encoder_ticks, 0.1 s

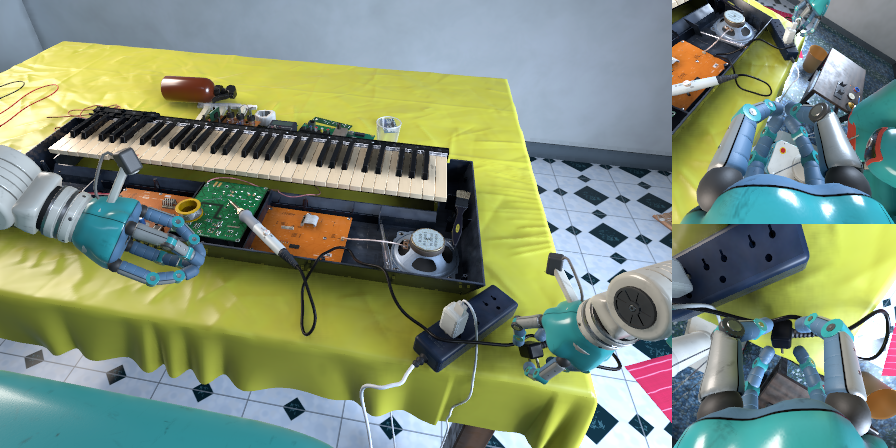R joints 68 109 -70 123 -77 52 -41, 415 -419 34, 29 20 -94, -30 -91 -29, 37, tips 0 -25 123, 25 0 123, 0 25 123, -25 0 123. L joints 58 46 -23 137 -97 68 -15, 361 38 178, 15 -85 -50, -34 -52 79, 8, tips 0 11 123, 10 0 123, 0 -10 123, -10 0 123. Torso joints 250. Camera 36 -194 559, 74 13 -66, 18 -98 2
2824,3294,1250,3449,1168,2634,1585,37,0,-25,123,25,0,123,0,25,123,-25,0,123,2709,2567,1786,3608,947,2824,1876,8,0,11,123,10,0,123,0,-10,123,-10,0,123,250

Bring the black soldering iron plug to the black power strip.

2826,3288,1252,3443,1172,2646,1586,37,0,-25,124,24,0,123,0,24,123,-24,0,123,2709,2566,1786,3608,947,2824,1876,7,0,11,123,10,0,123,0,-11,123,-10,0,123,250
